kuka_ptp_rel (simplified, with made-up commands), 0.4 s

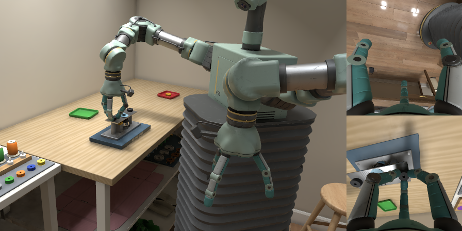R joints 111 41 -115 111 -106 88 -149, 465 -203 107, 0 -1 -100, 99 14 0, 18, tips 0 -18 146, 14 9 146, -15 8 146. L joints 15 113 -13 131 -99 93 -84, 281 428 175, 0 0 -100, 0 -100 0, 142, tips 0 82 147, 71 -41 147, -71 -41 147. Torso joints 301. Base. Camera 599 954 555, -29 -89 -35, -96 29 6

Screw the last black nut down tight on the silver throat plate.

R: PTP_REL {A1 -1.81, A2 0.73, A3 2.61, A4 -0.10, A5 -1.57, A6 2.14, A7 28.47}
R: GRIP(3.6)
R: SET_index({index_x 1.1, index_y 0.8, index_z 0.9})
